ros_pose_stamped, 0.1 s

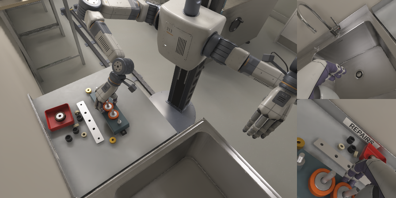R 563 -40 900, 0 0 -100, 98 -21 0, 45, tips 15 15 124, 24 76 125, 6 75 125, -10 43 56, -22 42 51. L 323 480 1110, 0 0 -100, -100 0 0, 96, tips 15 12 123, 21 -106 124, 4 -106 125, -13 -107 122, -28 -104 102. Base. Camera 833 411 1673, -46 -36 -81, -67 74 5
right_pose: {position: {x: 0.5627, y: -0.0401, z: 0.8999}, orientation: {x: -0.779, y: -0.627, z: 0.001, w: 0.000}}
right_gripper: {position: 0.0454}
right_thumb: {thumb_x: 0.0150, thumb_y: 0.0152, thumb_z: 0.1244}
right_index: {index_x: 0.0238, index_y: 0.0756, index_z: 0.1254}
right_middle: {middle_x: 0.0062, middle_y: 0.0755, middle_z: 0.1252}
right_ring: {ring_x: -0.0098, ring_y: 0.0430, ring_z: 0.0560}
right_little: {little_x: -0.0218, little_y: 0.0418, little_z: 0.0506}
left_pose: {position: {x: 0.3231, y: 0.4801, z: 1.1104}, orientation: {x: -0.707, y: 0.707, z: 0.000, w: 0.000}}
left_gripper: {position: 0.0960}
left_thumb: {thumb_x: 0.0150, thumb_y: 0.0120, thumb_z: 0.1231}
left_index: {index_x: 0.0211, index_y: -0.1057, index_z: 0.1242}
left_middle: {middle_x: 0.0040, middle_y: -0.1062, middle_z: 0.1253}
left_ring: {ring_x: -0.0126, ring_y: -0.1069, ring_z: 0.1215}
left_little: {little_x: -0.0282, little_y: -0.1044, little_z: 0.1022}
base: {forward: 0.0000, left: 0.0000, turn_left: 0.000}

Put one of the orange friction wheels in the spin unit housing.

right_pose: {position: {x: 0.5621, y: -0.0395, z: 0.9089}, orientation: {x: -0.779, y: -0.627, z: 0.001, w: 0.000}}
right_gripper: {position: 0.0552}
right_thumb: {thumb_x: 0.0151, thumb_y: 0.0097, thumb_z: 0.1244}
right_index: {index_x: 0.0238, index_y: 0.0822, index_z: 0.1254}
right_middle: {middle_x: 0.0062, middle_y: 0.0821, middle_z: 0.1252}
right_ring: {ring_x: -0.0099, ring_y: 0.0421, ring_z: 0.0575}
right_little: {little_x: -0.0216, little_y: 0.0408, little_z: 0.0526}
left_pose: {position: {x: 0.3231, y: 0.4804, z: 1.1102}, orientation: {x: -0.707, y: 0.707, z: 0.000, w: 0.000}}
base: {forward: 0.0000, left: 0.0001, turn_left: 0.000}
